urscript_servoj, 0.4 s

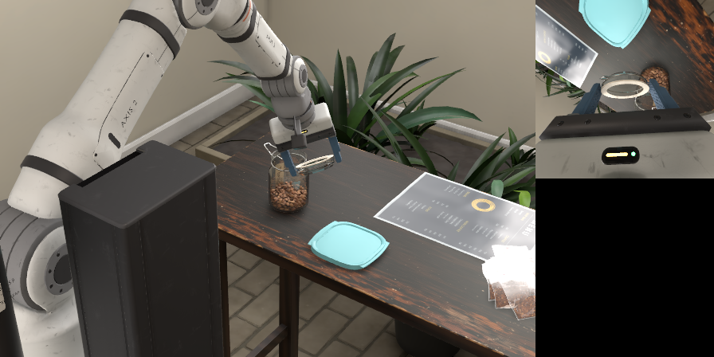R joints 85 49 88 -16 23 -24, 102 -688 141, -7 -37 -93, 72 62 -30, 79. Torso joints 535. Camera -661 478 965, 51 -68 -53, -80 -60 0
servoj([1.4757, 0.8522, 1.5316, -0.2772, 0.3983, -0.4134])
rq_move(71)
set_torso([0.535])

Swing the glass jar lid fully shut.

servoj([1.4646, 0.8493, 1.5370, -0.3536, 0.3953, -0.3549])
rq_move(78)
